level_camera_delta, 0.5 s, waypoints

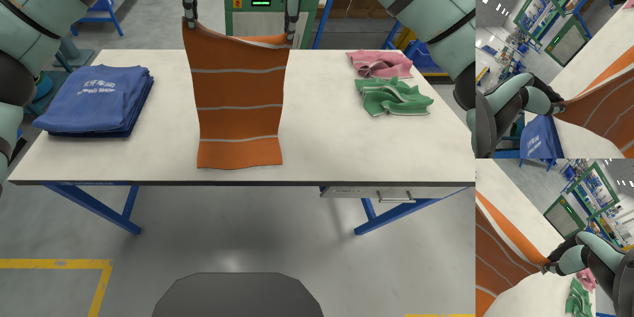R 116 213 483, 1 100 -1, 0 1 100, 1, tips 13 28 105, 16 42 105, 7 42 107. L -99 189 484, 0 100 4, 0 4 -100, 0, tips 13 -29 106, 18 -41 105, 3 -42 105. Base. Head 0 46. Camera 1307, 0 83 56, 100 0 0

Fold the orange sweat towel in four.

R499544544501500500499t502524491i500488495m498491495 L500544544502500500500t503475490i498514494m500505497 E500499
